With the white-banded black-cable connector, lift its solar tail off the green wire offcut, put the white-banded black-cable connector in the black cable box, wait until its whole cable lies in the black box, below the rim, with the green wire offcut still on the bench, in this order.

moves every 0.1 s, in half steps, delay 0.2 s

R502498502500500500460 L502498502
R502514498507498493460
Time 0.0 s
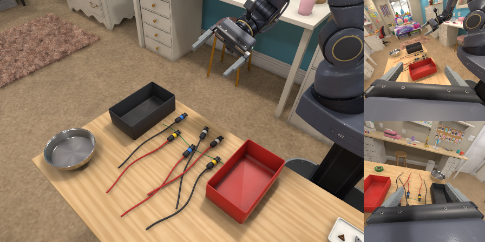C547 R520604406428534440431469565110e596514434 L585597305447530579584526547110e672534292

R503536493515496481460
R503566485526490463460
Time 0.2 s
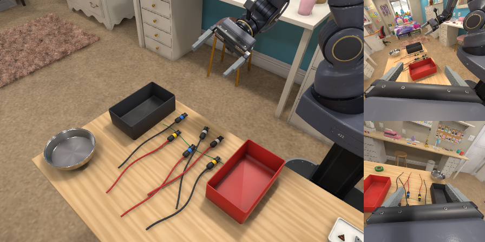C547 R520605406428535440431469565110e596514434 L586597305447530579584526547110e672534292

R506590480537486448460
R505594483541486446460
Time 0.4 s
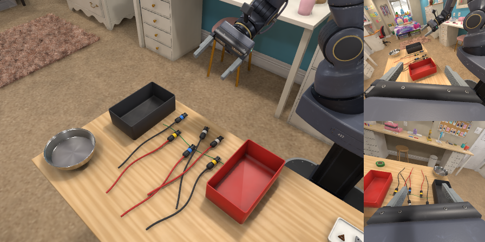C547 R520610405433545441427471562084e596514434 L586597305447530579584526547110e672534292

R504576489537490456472
R504564491531492462500
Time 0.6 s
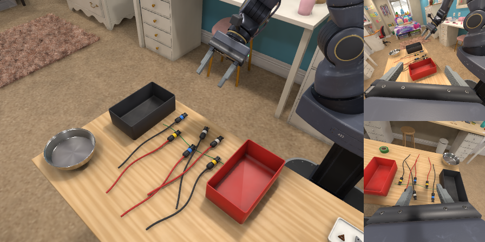C547 R521620402447565446418478553055e593515435 L586597305447530579584526547110e672534292

R504556491526492465500
R504568489526492465500e424524474
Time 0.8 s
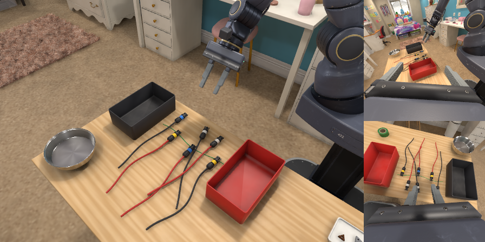C547 R521628401460579453414484548035e589516435 L585597305447531579584526547110e672534292

R501584486528492466500 L502500500
R501576484521494474500
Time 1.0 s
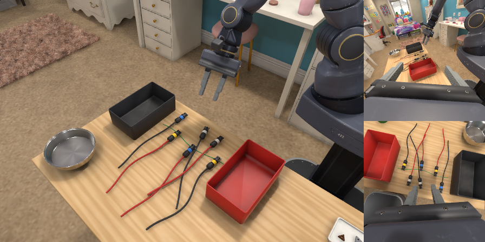C547 R521634400472587460411491544035e583518435 L586596305447530579584526547110e672534292

R502554489512498486500
R504524497
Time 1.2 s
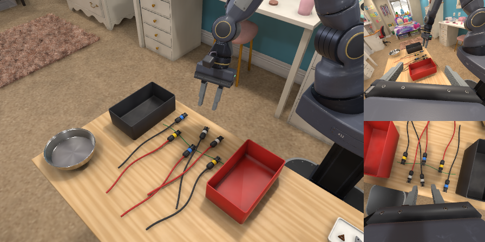C547 R521643398483593468409498540035e573521430 L585597305447531579584526547110e672534292

R504506499
R502500500
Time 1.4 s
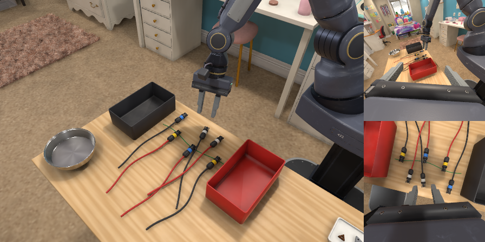C547 R521648397487595471408500540035e567524426 L585597305447531579584526547110e672534292

hold
hold
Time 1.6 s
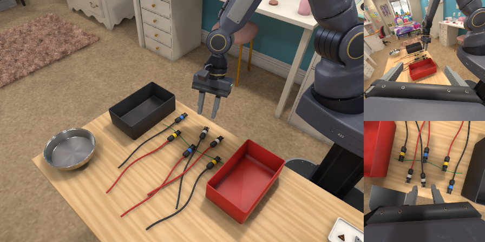C547 R521648397487595471408500540035e566525426 L586597305447531579584526547110e672534292

hold
hold
R502496502
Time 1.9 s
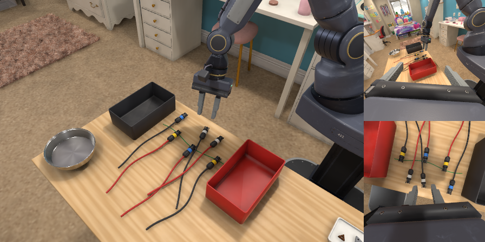C547 R521648397487595471408500540035e566525426 L586597305447530579584526547110e672534292

hold
R502496502
hold
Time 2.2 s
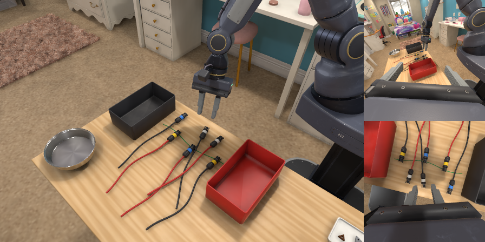C547 R521648397487595471409500540035e566525426 L585597305447530579584526547110e672534292

hold
R504514497
R504532491500502500500
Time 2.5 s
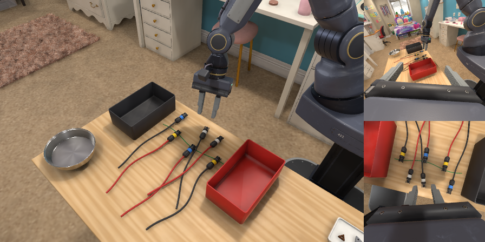C547 R521648397487595471409500540035e566525426 L585597305447530579584526547110e672534292

R503548485
R499556484
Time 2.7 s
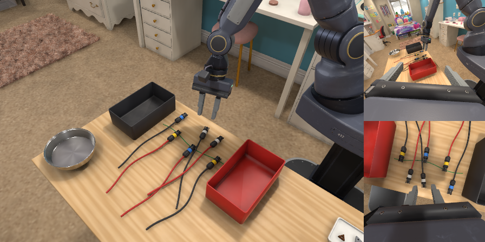C547 R521650396487595471409500541035e566525426 L586597305447530579584526547110e672534292

R497550486
R498538488
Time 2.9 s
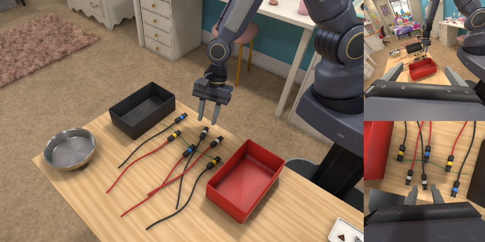C547 R521655395487595471409500541035e561528425 L585597305447530579584526547110e672534292

R499526492
R499518494
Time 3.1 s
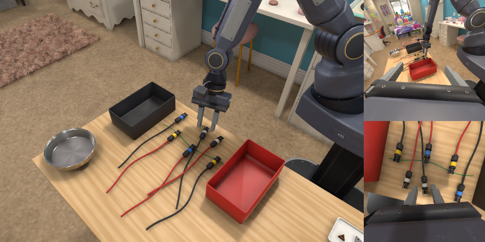C547 R521661393487595471409500541035e557532425 L585597305447531579584526547110e672534292

hold
hold
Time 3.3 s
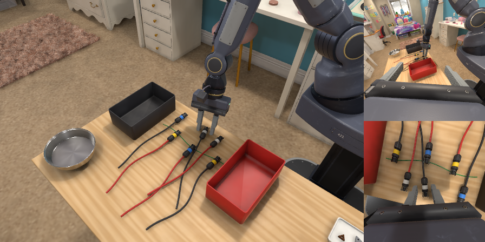C547 R520663392487595471409500541035e554535425 L585597305447531579584526547110e672534292

R502498502
R502500502500500500497
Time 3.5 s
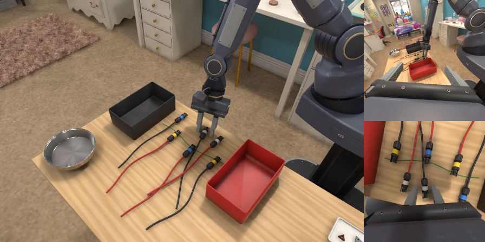C547 R520664392487595471409500541035e553536425 L585597305447530579584526547110e672534292

hold
hold
R502498500500500500497
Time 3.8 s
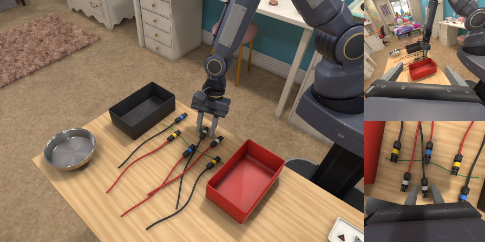C547 R520664392487595471409500541035e553536425 L585597305447530579584526547110e672534292

hold
R502498500500500500497
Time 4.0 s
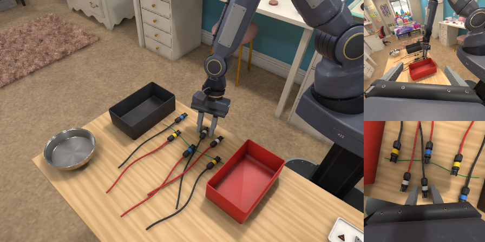C547 R520664392487595471409500541032e553536425 L585597305447530579584526547110e672534292

hold
R502498502500500500497
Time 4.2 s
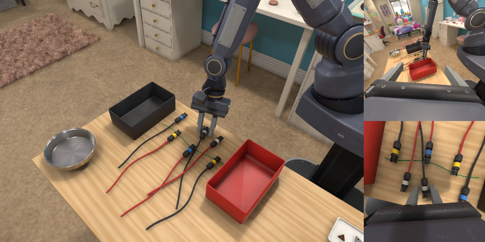C547 R520664392487595471409500541029e553536425 L585597305447530579584526547110e672534292

hold
R500498502500500500497
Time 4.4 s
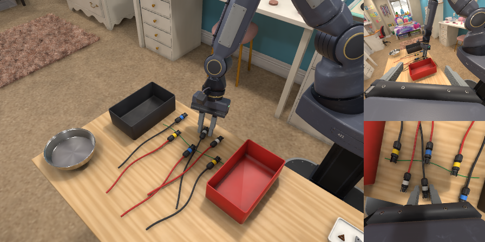C547 R520664392487595471409500541026e553536425 L585597305447530579584526547110e672534292

hold
R502498500500500500497
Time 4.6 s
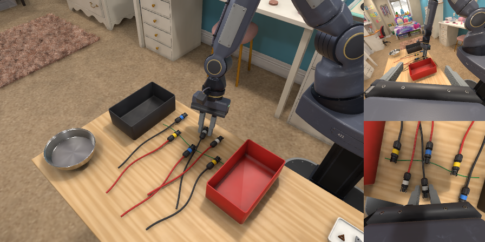C547 R520664392487595471409500541023e553536425 L585597305447530579584526547110e672534292

hold
R502498500500500500497
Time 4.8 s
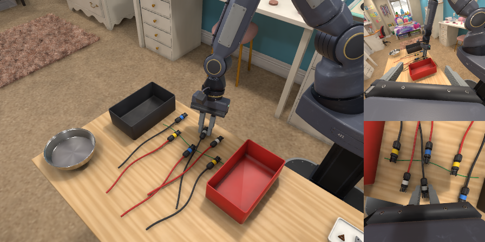C547 R520664392487595471409500541020e553536425 L585597305447530579584526547110e672534292

hold
hold
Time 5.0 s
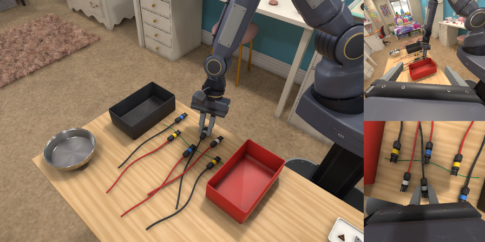C547 R520664392487595471409500541017e553536424 L585597305447530579584526547110e672534292

hold
hold
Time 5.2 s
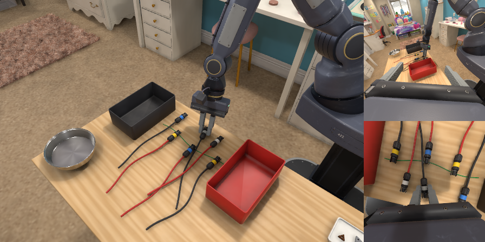C547 R520664392487595471409500541017e553536424 L585597305447530579584526547110e672534292

R507484503498500502493
R511468506
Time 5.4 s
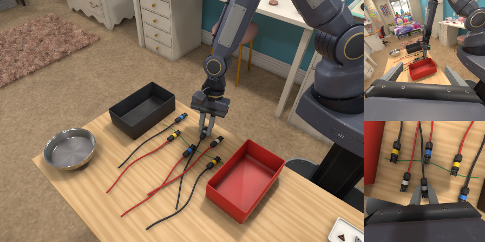C547 R520664392487595471409500541017e553536424 L585597305447530579584526547110e672534292

R514454518500500500493
R514450530
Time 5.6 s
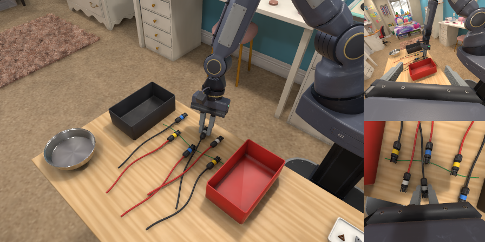C547 R520663392487595471409500541016e554535425 L585597305447530579584526547110e672534292

R511448547
R509448559
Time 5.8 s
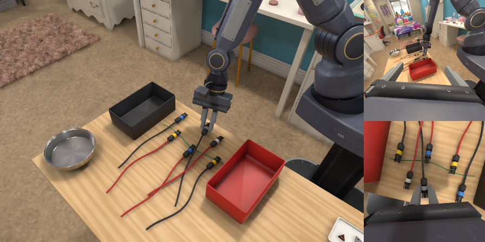C547 R522659394487595470409500541016e558531425 L585597305447530579584526547110e672534292

R508450566
R507448568
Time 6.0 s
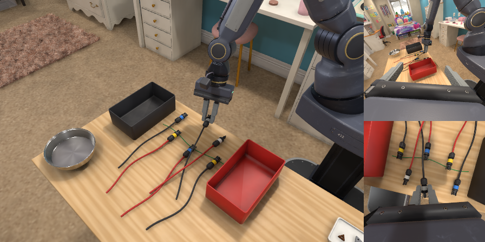C547 R522653398487595471409500541016e563527427 L585597305447530579584526547110e672534292

R506448566
R503442560
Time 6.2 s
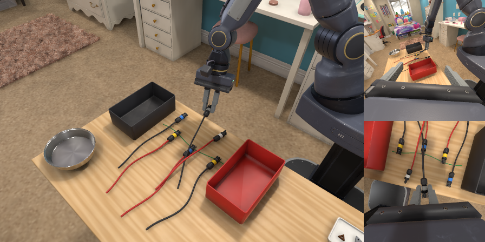C547 R523648405487595470409500541016e568524430 L585597305447530579584526547110e672534292

R501428549
R497412537
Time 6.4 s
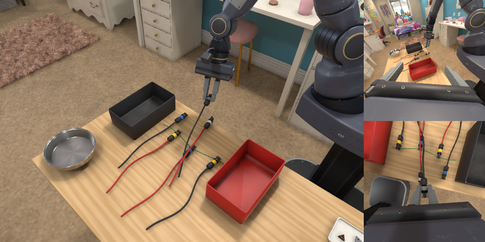C547 R523642412487595470409500541016e574521432 L585597305447530579584526547110e672534292

R494400523
R489398518500504500500
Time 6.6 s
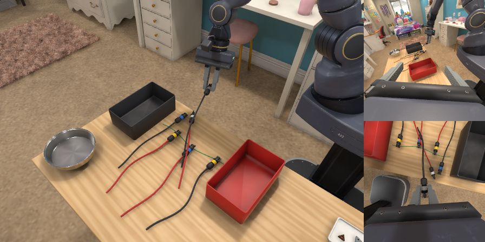C547 R523636417487595471409500541016e580519433 L585597305447530579584526547110e672534292

R476406523498512502500
R465426531496522503500
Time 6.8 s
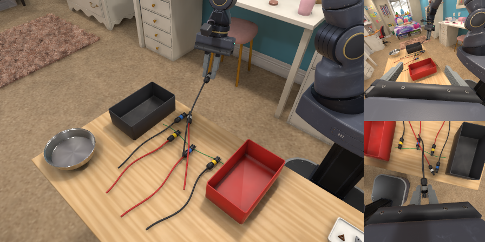C547 R523625420487595471409500541016e587516434 L585597305447530579584526547110e672534292

R456452539496530503500
R453478541496534503500
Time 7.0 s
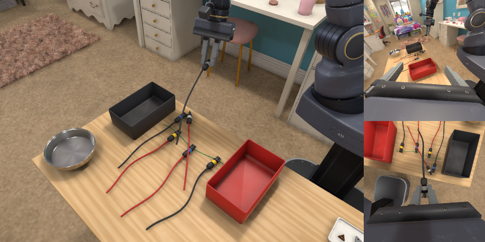C547 R520615422485595471410500545016e593515435 L586597305447530579584526547110e672534292

R451492542496536503500
R451494542497536505500
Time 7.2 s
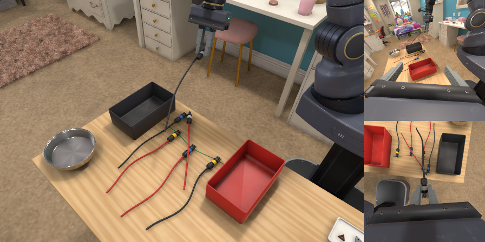C547 R516610426482594471416500554016e594515435 L586597305447530579584526547110e672534292

R453494541497536505500
R453496541497536505500
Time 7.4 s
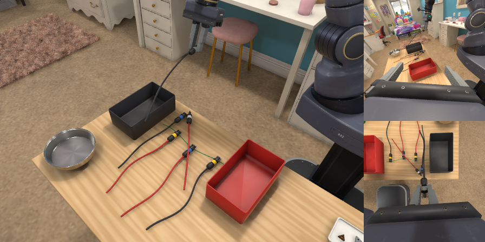C547 R510609430477594473423500564016e591515435 L585597305447530579584526547110e672534292

R460496536496532503500
R469496528498524502500
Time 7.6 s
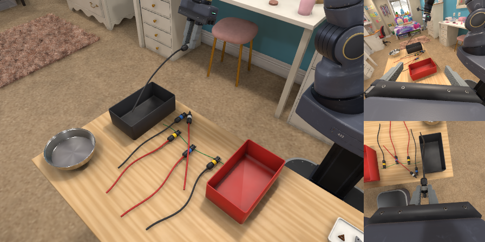C547 R505608434473593475432500573016e588516435 L585597305447530579584526547110e672534292

R481496520500516502500
R492498510500508502500
